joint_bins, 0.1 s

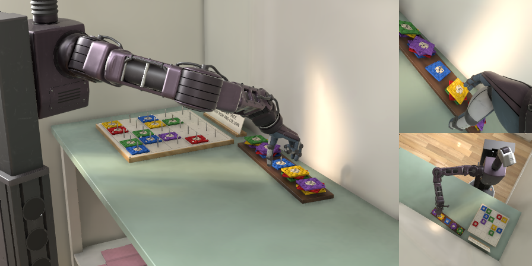R joints 61 84 -82 99 55 -40 49, 464 -437 79, 0 1 -100, 97 -26 0, 69, tips 13 -1 104, 20 80 105, 6 80 105, -8 34 55, -18 33 50. Torso joints 669. Base. Camera -774 -1384 717, 66 67 -34, 71 -70 -1

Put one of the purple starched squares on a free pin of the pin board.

127 127 129 114 135 131 122 218 128 128 128 128 128 128 128 128 128 128 128 128 128 128 128 128 128 128 128
